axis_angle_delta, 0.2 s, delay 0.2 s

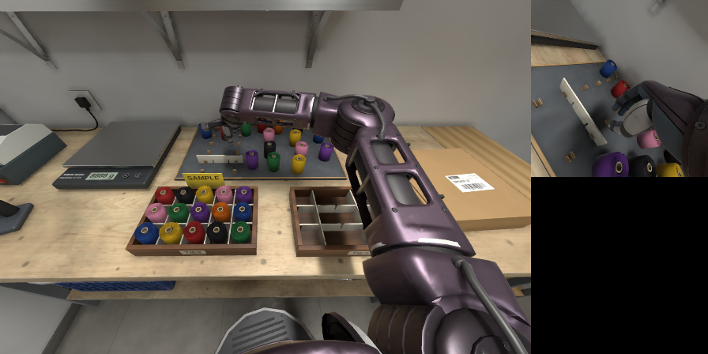R 639 -40 111, 10 1 -100, 99 10 10, 16, tips 13 25 104, 20 54 105, 5 54 105, -8 34 55, -18 33 50. Base. Camera 128 -23 461, 66 -18 -73, -27 -96 0

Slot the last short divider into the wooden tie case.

position: 0.9 3.6 -0.7; rotation: -0.01 0.03 -1.00 16.6; thumb: 0.0 -0.1 0.0; index: 0.0 0.1 0.0; middle: 0.1 0.0 0.0; ring: 0.0 0.0 0.0; little: 0.0 0.0 0.0
base: 0.0 0.0 0.0
